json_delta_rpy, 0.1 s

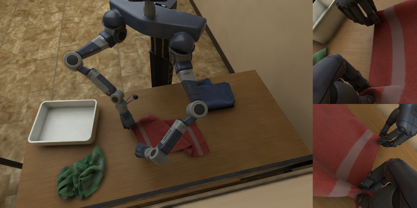R 425 58 47, 0 0 -100, 56 83 0, 0, tips 18 44 123, 23 59 127, 4 53 125, -13 47 122, -28 49 110. L 536 222 44, -1 0 -100, 8 100 0, 2, tips 13 -36 125, 19 -54 126, 4 -53 126, -13 -47 122, -28 -49 110. Base. Camera 726 426 1079, -44 -25 -86, -48 88 -1

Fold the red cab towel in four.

{"right": {"position": {"x": 4.8, "y": -3.4, "z": -4.2}}, "left": {"position": {"x": 4.5, "y": -3.6, "z": -4.2}, "rotation": {"roll": 0.1, "pitch": -0.1, "yaw": -0.4}, "grip": 0.00}}
